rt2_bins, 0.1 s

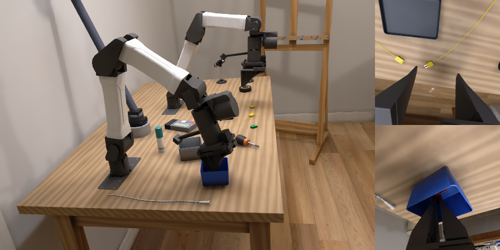R 376 -320 32, 31 -4 -95, 20 98 2, 8. L 398 294 117, -5 -3 -100, -2 100 -3, 75. Camera 584 -1163 550, -28 88 -39, 96 26 -11

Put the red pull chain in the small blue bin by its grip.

0 128 128 128 128 129 128 178 128 128 128 128 128 128 0
